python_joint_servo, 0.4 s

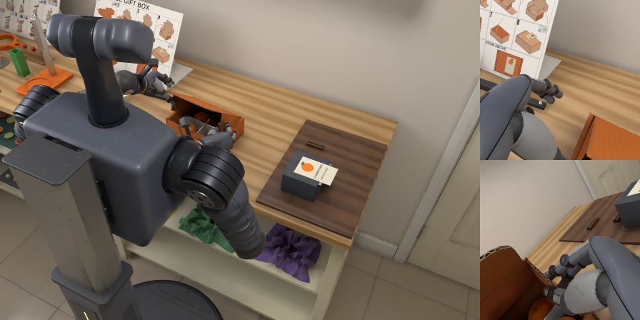R joints 15 11 -63 112 -58 -90 146, 497 -23 904, 89 32 -31, 37 -93 9, 0, tips 21 36 125, 29 52 126, 6 49 122, -10 43 56, -22 42 51. L joints 20 46 -28 125 16 -71 99, 555 214 929, 44 -49 -75, -77 -63 -4, 96, tips 15 20 120, 24 -98 126, 6 -98 126, -10 -40 66, -22 -39 60. Torso joints 673. Base. Camera -452 -531 1815, 65 31 -70, 45 -89 2
right.servo_j([0.269, 0.190, -1.103, 1.963, -1.020, -1.577, 2.545])
right.gripper.move(0.000)
right.move_thumb(0.021, 0.036, 0.125)
right.move_index(0.029, 0.052, 0.126)
right.move_middle(0.006, 0.049, 0.122)
right.move_ring(-0.010, 0.043, 0.056)
right.move_little(-0.022, 0.042, 0.051)
left.servo_j([0.356, 0.799, -0.486, 2.181, 0.282, -1.246, 1.719])
left.gripper.move(0.096)
left.move_thumb(0.015, 0.020, 0.120)
left.move_index(0.024, -0.098, 0.126)
left.move_middle(0.006, -0.098, 0.126)
left.move_ring(-0.010, -0.040, 0.066)
left.move_little(-0.022, -0.039, 0.060)
torso.move(0.673)
base.move(0.000, 0.000, 0.000)

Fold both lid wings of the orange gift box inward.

right.servo_j([0.269, 0.203, -1.106, 1.971, -1.016, -1.565, 2.545])
right.move_thumb(0.016, 0.059, 0.115)
right.move_index(0.019, 0.035, 0.119)
right.move_middle(0.006, 0.047, 0.121)
right.move_little(-0.021, 0.041, 0.051)
left.servo_j([0.787, 0.760, -0.623, 1.817, 0.818, -1.419, 1.166])
left.gripper.move(0.086)
left.move_thumb(0.016, 0.003, 0.125)
left.move_middle(0.006, -0.098, 0.125)
left.move_ring(-0.010, -0.041, 0.065)
left.move_little(-0.021, -0.039, 0.059)
